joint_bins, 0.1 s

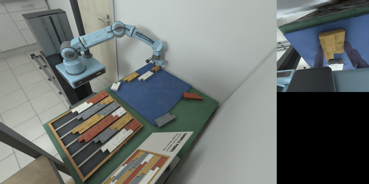R joints -64 66 -39 55 14 82 -84, 510 510 30, 0 0 -100, 100 1 0, 49. Torso joints 497. Camera 1012 -289 700, -43 52 -74, 72 69 7

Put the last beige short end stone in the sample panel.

128 127 128 128 127 129 128 152 128
